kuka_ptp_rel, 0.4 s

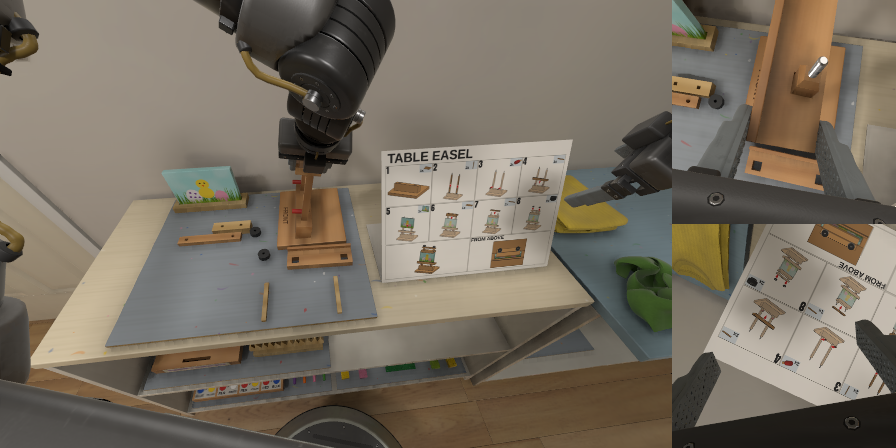R joints 146 53 -123 123 -70 2 107, 530 -360 1054, 57 0 -82, -63 64 -44, 110. L joints 139 2 -121 114 -72 8 23, 539 130 1017, 52 29 -80, 25 -95 -18, 50. Torso joints 604. Camera 129 12 1300, 68 11 -73, 15 -99 0

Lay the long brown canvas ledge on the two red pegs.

R: PTP_REL {A1 0.04, A2 -0.01, A3 0.01, A4 -0.02, A5 -0.02, A6 0.05, A7 0.00}
L: PTP_REL {A1 -5.84, A2 -1.05, A3 -3.53, A4 3.99, A5 1.71, A6 -7.83, A7 5.83}
L: GRIP(40.6)
